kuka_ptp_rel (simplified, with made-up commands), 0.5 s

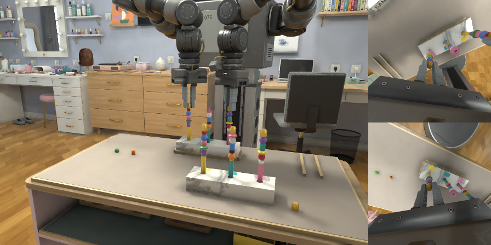R joints 102 -1 -107 105 -70 8 151, 429 1 180, -1 -1 -100, -70 71 0, 14. L joints 108 17 -117 127 -63 2 -16, 406 140 181, 0 0 -100, -53 -85 0, 14. Torso joints 685. Base. Camera 1245 423 355, -85 -46 -25, -48 88 0

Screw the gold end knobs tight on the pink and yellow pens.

R: PTP_REL {A1 0.05, A2 0.13, A3 -0.12, A4 0.24, A5 0.23, A6 0.00, A7 -1.62}
R: GRIP(29.2)
L: PTP_REL {A1 -0.08, A2 0.00, A3 0.15, A4 0.17, A5 -0.10, A6 -0.16, A7 1.98}
L: GRIP(24.3)
